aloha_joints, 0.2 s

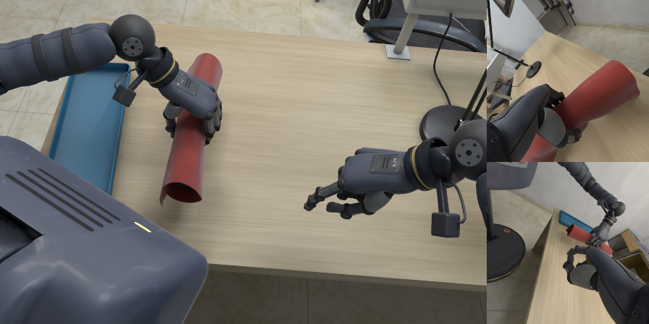R joints 87 50 -72 105 118 -79 -44, 454 -135 194, 0 0 -100, -17 99 0, 0, tips 33 78 94, 29 110 121, 5 40 64, -10 38 58, -22 37 55. L joints 69 57 -66 106 97 -66 -27, 505 188 100, -1 0 -100, -34 94 1, 37, tips 18 -11 124, 21 -65 126, 3 -60 127, -13 -63 123, -27 -80 109. Torso joints 576. Camera 30 -152 821, 53 26 -81, 52 -85 7
[1.209, 1.002, -1.149, 1.842, 1.696, -1.153, -0.470, 0.38, 0.018, -0.011, 0.124, 0.021, -0.065, 0.126, 0.003, -0.060, 0.127, -0.013, -0.063, 0.123, -0.027, -0.080, 0.109, 1.511, 0.877, -1.250, 1.829, 2.052, -1.379, -0.773, 0.00, 0.033, 0.078, 0.094, 0.029, 0.110, 0.121, 0.005, 0.040, 0.064, -0.010, 0.038, 0.058, -0.022, 0.037, 0.055, 0.576]

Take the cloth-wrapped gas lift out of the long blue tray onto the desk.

[1.270, 0.823, -1.197, 1.742, 1.638, -1.153, -0.412, 0.23, 0.018, -0.045, 0.117, 0.020, -0.045, 0.119, 0.004, -0.046, 0.121, -0.012, -0.056, 0.120, -0.027, -0.080, 0.109, 1.512, 0.880, -1.248, 1.832, 2.055, -1.380, -0.772, 0.00, 0.033, 0.078, 0.095, 0.029, 0.111, 0.121, 0.005, 0.040, 0.064, -0.010, 0.038, 0.058, -0.022, 0.037, 0.055, 0.575]
